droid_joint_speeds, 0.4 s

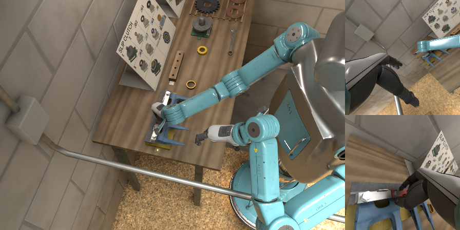R joints 43 3 -25 61 -21 -95 84, 572 -248 933, 1 -3 -100, 39 -92 3, 13, tips 14 27 123, 17 67 126, 6 43 74. L joints 82 25 -50 122 64 -107 55, 407 60 1263, 0 0 -100, -90 43 0, 96, tips 15 12 123, 21 -106 124, 4 -107 125. Torso joints 431. Base. Camera 584 468 2256, -5 -48 -88, -98 18 -5

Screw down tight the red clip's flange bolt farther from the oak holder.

[-0.25, 0.34, -0.07, 0.58, 0.46, 0.44, -0.93, 0.89, 0.002, 0.007, 0.004, -0.004, -0.003, 0.001, 0.000, 0.000, 0.000, 0.00, 0.00, 0.00, 0.00, 0.00, 0.00, 0.00, 0.00, 0.000, 0.000, 0.000, 0.000, 0.000, 0.000, 0.000, 0.000, 0.000, 0.000, 0.000, 0.000, 0.000]
